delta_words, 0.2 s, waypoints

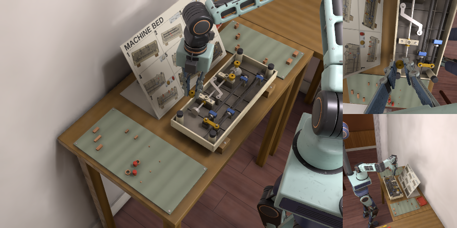R 59 946 817, -1 100 0, 96 1 -29, 20. Base. Camera 1093, -1 79 61, 100 1 0

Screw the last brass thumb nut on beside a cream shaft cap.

R right 43 down 5 away 10 ccw 9 tipright 1 close 20 B500500500
